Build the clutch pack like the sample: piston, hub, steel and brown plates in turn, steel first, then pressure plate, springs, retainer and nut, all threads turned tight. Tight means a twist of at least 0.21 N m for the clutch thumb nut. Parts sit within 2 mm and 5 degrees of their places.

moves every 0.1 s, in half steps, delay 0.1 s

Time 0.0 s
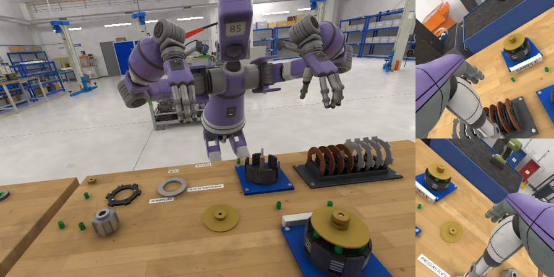C524 R483539384500600500523500403096t515488623i521606624m504606625r487607622e426534442 L578544404500600500477500597096t515512623i521394624m504394625r487393622e629525469

hold
Lt507496501i500497499m500499500
Lt537473501i501491496m500491499r500496499
Lt558443487i503475486m500478495r498487495
Lt550419467i505470479m500461483r496472485
Lt509413453i505473478m500465479r496470480
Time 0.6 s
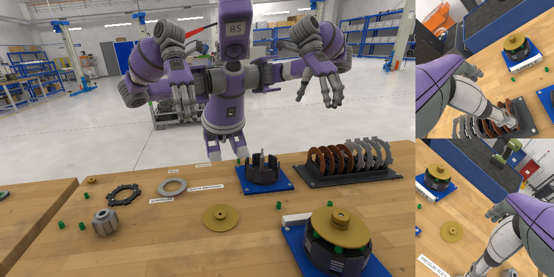C524 R483539384500600500523500403096t515488623i521606624m504606625r487607622e426534442 L578544404500600500477500597082t565474619i523378617m504377623r486384618e629525469

Lt485439464i503484485r497479484
Lt480469481i501495494m501492492
Lt489491495i499500500m500499499
Lt495506506i493526520m499521515r500511509
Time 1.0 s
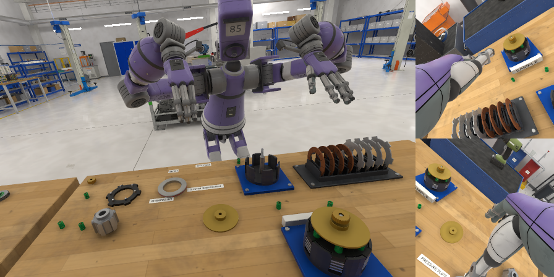C524 R483539384500600500523500403096t515488623i521606624m504606625r487607622e426534442 L578544404500600500477500597031t561400576i526360601m504348603r483358600e629525469

Lt492521512i490559528m499575519r502550521
Lt483535511i493580520m502601484r506590499
Lt471543500i497562506m503579455r507585459
Lt473536494m503533455r504548450
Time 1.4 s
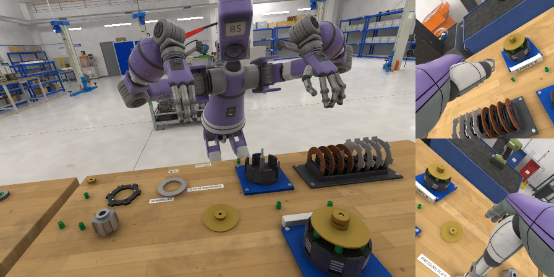C524 R483539384500600500523500403096t515488623i521606624m504606625r487607622e426534442 L578544404500600500477500597000t546425588i516428629m504441609r488433613e629525469

Lt482522494r502512468
Lt491510497i500504499m500501494
Lt496503497i501504499m500500498r500500495
Rt507504501i500503499m500501500 Lt498502498i501504499
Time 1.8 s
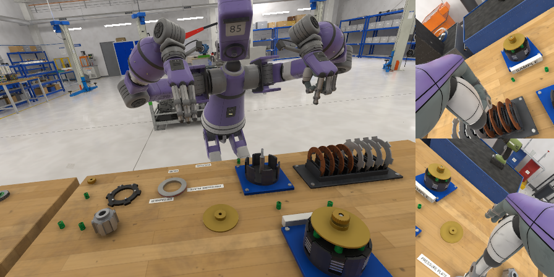C524 R483539384500600500523500403096t515488623i521606624m504606625r487607622e426534442 L578544404500600500477500597000t523454582i516448626m506457575r490460569e629525469

Rt537527501i501509496m500509499r500504499 Lt498501498i501504499
Rt558557487i503525486m500522495r499513495 Lt499501499i500502499
Rt550581467i505530479m500539482r497528485
Rt510587453i505527478m500535479r496531480
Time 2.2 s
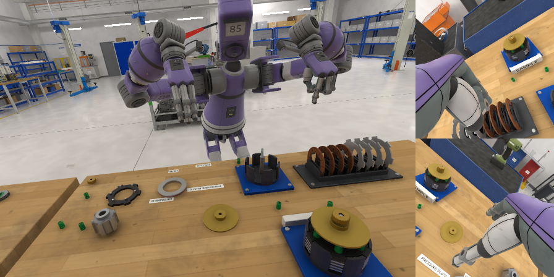C524 R483539384500600500523500403081t565526619i523622617m504623623r487616619e426534442 L578544404500600500477500597000t521456580i518453624m506456575r490460566e629525469

Rt485561464i503516485r496521484
Ri501505494 Li500498501
Rt489509496i499500500m501500500
Rt495494506i493474520m500478515r500489509
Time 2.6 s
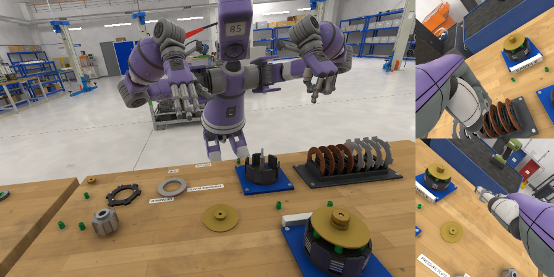C524 R483539384500600500523500403031t562600576i527640601m504652604r483642600e426534442 L578544404500600500477500597000t521456580i518454624m506456575r490460566e629525469

Rt491479512i490441528m500425517r503447521
Rt482465511i493420520m501400482r506409498
Rt470456500i497438506m502423455r507415458
Rt473464494m502468456r505454450
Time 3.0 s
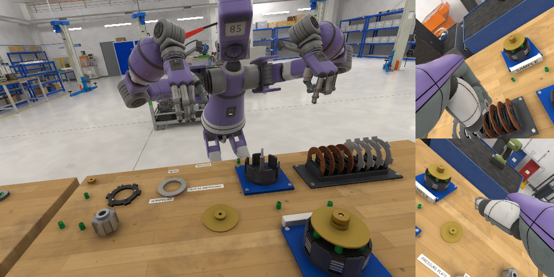C524 R483539384500600500523500403000t546576588i516571629m505559607r487565613e426534442 L578544404500600500477500597000t521456580i518452625m506456575r490460566e629525469

Rt482478494m501494480r502489469
Rt493492496i500497499m500499494
Rt496497497i500497499r500500495
R500494500t497497498i501495499m500500499 L500494500e497508494
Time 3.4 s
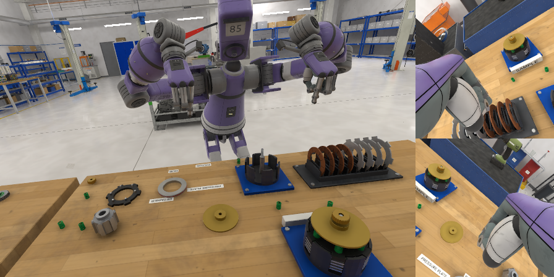C524 R483539384500600500523500403000t524547582i517552626m506544575r490540569e426534442 L578544404500600500477500597000t521456580i518452625m506456575r490460566e629525469

R500480502e504490498 L500480502e493508489
R500462502498500500500e510480495 L500462502e488504483
R500448502e512468495 L500446502498500500500e482494484
R500444500e508458499 L500446500e483484488
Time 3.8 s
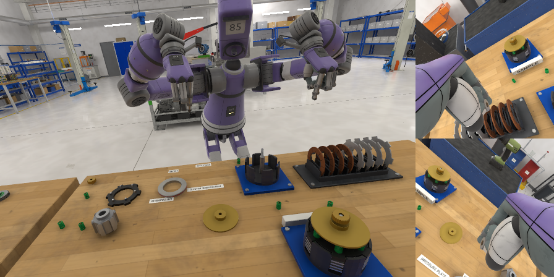C524 R483533385500600499523499403000t521544580i518547624m506544574r490540566e428530442 L578538404500600500477500597000t521456580i518452625m506456575r490460566e627525467

R500452500500500500500e504456504 L498454500e485476494
R500450500e503454506 L498452500500500498500e485472496
R500452500e503452506 L500452500e486470497
R500456500e503456508 L502456500e486474499
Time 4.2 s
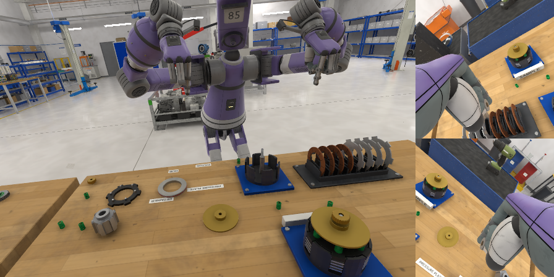C524 R483522385500600499523499403000t521544580i518547624m506544574r490540566e429520442 L578527404500600498478502597000t521456580i518452625m506456575r490460566e624519466

R500460500e501456508 L500460500e484476500
R500464498e501456510 L500464498e482480500
R500484498502500500500e497466512 L500484498502500500500e484492504
R502500498 L500500496502500502500e486508499
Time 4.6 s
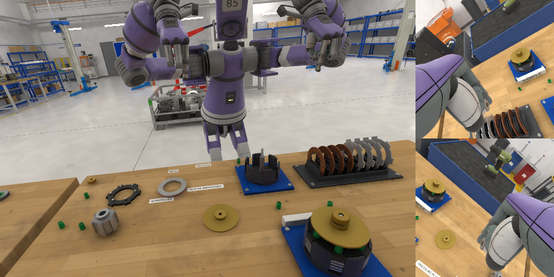C524 R483515385500600499523499403000t521544580i518547624m506544574r490540566e429511444 L578519404500600499478501597000t521456580i518452625m506456575r490460566e620516466

Le492512497
R500506498
L500494502
R500494502500500500500
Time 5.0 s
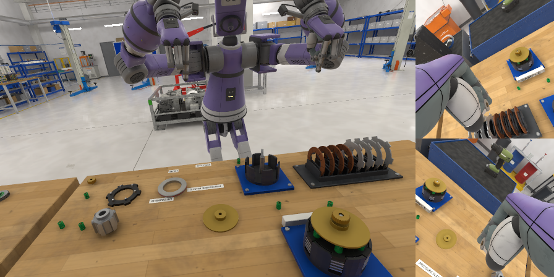C524 R483516384500600500523500403000t521544580i518547624m506544574r490540566e429511445 L578520404500600500478500597000t521456580i518452625m506456575r490460566e619517466

R500496502
R500498500 B500497498
B499491496
B498485494
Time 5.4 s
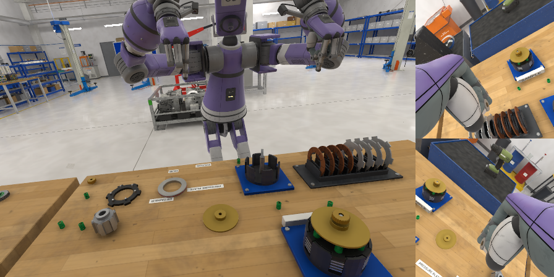C524 R482515385500600500522500403000t521544580i518547624m506544574r490540566e427511445 L578520404499600500478500597000t521456580i518452625m506456575r490460566e618517465

B498480492
B498475489
B497471487
B496467486
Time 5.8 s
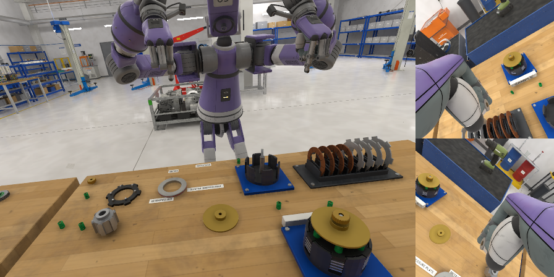C524 R470515385500600500520500402000t521544580i518547624m506544574r490540566e415511446 L565520401499600500480500598000t521456580i518452625m506456575r490460566e607517461

B496464485
B496463484
B496462483
B496462483
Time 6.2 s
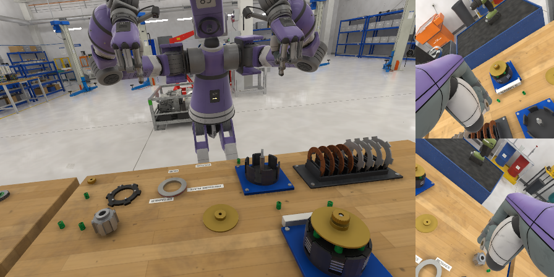C524 R448515385500600500516500401000t521544580i518547624m506544574r490540566e396511450 L545520398500600500485500599000t521456580i518452625m506456575r490460566e588517456

B496462484
B496464485
B496467486
B496469486
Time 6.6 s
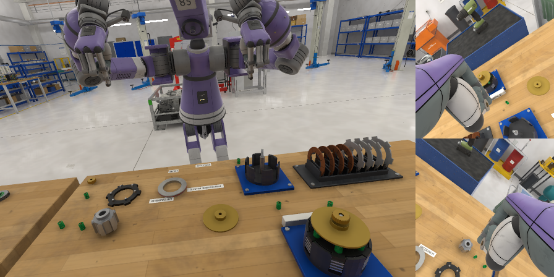C524 R426515387500600500511500401000t521544580i518547624m506544574r490540566e378511454 L523520395500600500489500599000t521456580i518452625m506456575r490460566e570517451

B497473488
B498477490
B498482492
B499487494
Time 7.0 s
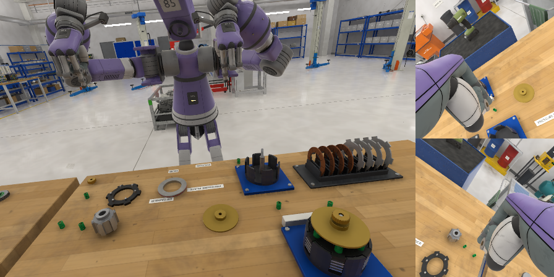C524 R411515389500600500508500400000t521544580i518547624m506544574r490540566e366511457 L508520394500600500492500600000t521456580i518452625m506456575r490460566e558517449

B499493497
hold
hold
hold
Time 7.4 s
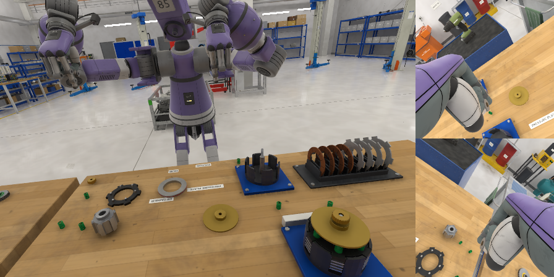C524 R408515390500600500507500400000t521544580i518547624m506544574r490540566e364511458 L504520394500600500493500600000t521456580i518452625m506456575r490460566e555517448

hold
hold
hold
hold
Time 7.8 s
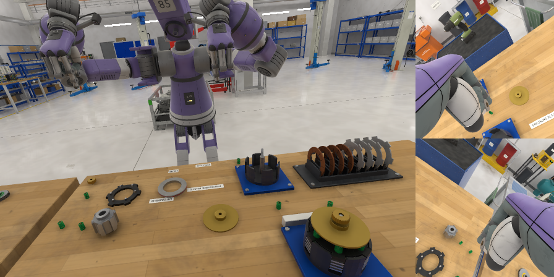C524 R408515390500600500507500400000t521544580i518547624m506544574r490540566e364511458 L505520394500600500493500600000t521456580i518452625m506456575r490460566e556517448

hold
R502500500
R504502498500502496500
R510502495499504492500
R515502494499506488500
R521504492498508484500e500502500
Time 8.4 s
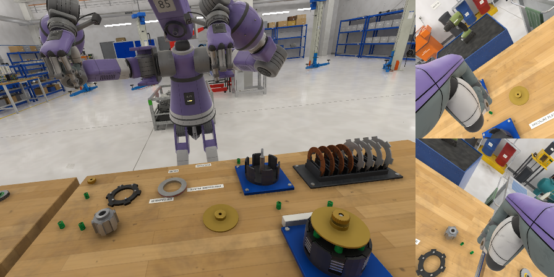C524 R409515389504600500505499400000t521544580i518547624m506544574r490540566e364512457 L505520394500600500493500600000t521456580i518452625m506456575r490460566e555517448

R527506491498510478500e498502502
R533506488499512474500e498502502
R537504488501514470500e500504500
R543504487502516464500e500506500
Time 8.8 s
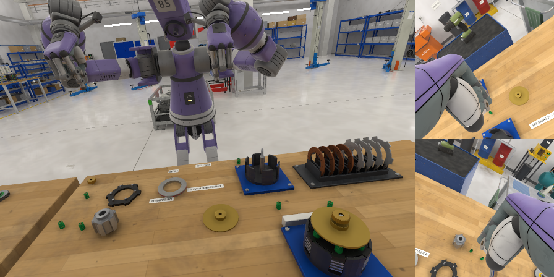C524 R416516387519598498497498400000t521544580i518547624m506544574r490540566e364512458 L505520394500600500493500600000t521456580i518452625m506456575r490460566e556517448

R547502487502518460500e498508500
R551502487503520455500e496508502
R553500486507522451500e500510500
R555494488510524445500e498508502
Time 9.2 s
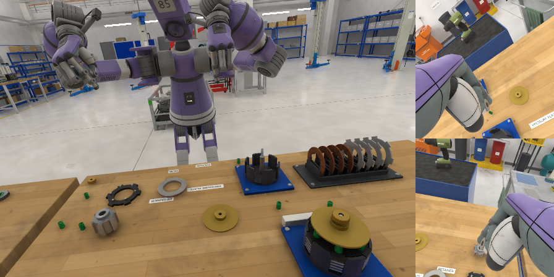C524 R427517384546589495484503401000t521544580i518547624m506544574r490540566e364514457 L505520394500600500493500600000t521456580i518452625m506456575r490460566e555517448

R557496488514524440500e498510502
R557496488518524438500e500512500
R555488490521526433500e498512502
R553488492527526431500e498512502
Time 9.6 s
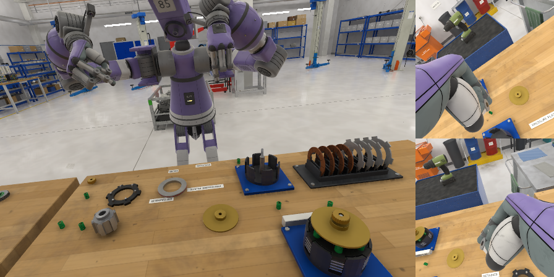C524 R440514381578562492473522406000t521544580i518547624m506544574r490540566e364516458 L505520394500600500493500600000t521456580i518452625m506456575r490460566e555517448

R549488491532526426500e498512502
R545482491536526424500e498512502
R539484490542526421500e498514502
R535482490548524419500e498514502
